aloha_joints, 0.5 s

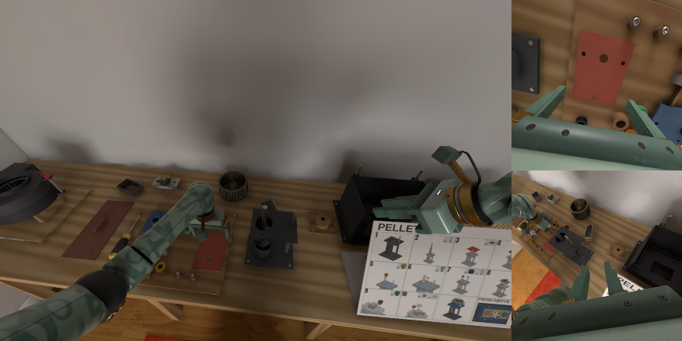R joints 57 80 -57 133 94 -60 -155, 413 -245 349, 46 45 -76, 70 -71 0, 27. L joints 30 17 -31 77 64 -114 63, 469 208 57, 0 0 -100, -1 100 0, 110. Torso joints 421. Base. Camera 123 9 699, 73 8 -67, 11 -99 0
[0.527, 0.289, -0.537, 1.343, 1.124, -1.988, 1.093, 1.00, 0.992, 1.404, -0.993, 2.329, 1.642, -1.049, -2.708, 0.25, 0.421, 0.000, 0.000, 0.000]

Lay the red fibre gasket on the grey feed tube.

[0.530, 0.272, -0.565, 1.238, 1.048, -1.850, 1.008, 1.00, 0.992, 1.404, -0.993, 2.329, 1.642, -1.049, -2.708, 0.25, 0.421, 0.000, 0.000, 0.000]
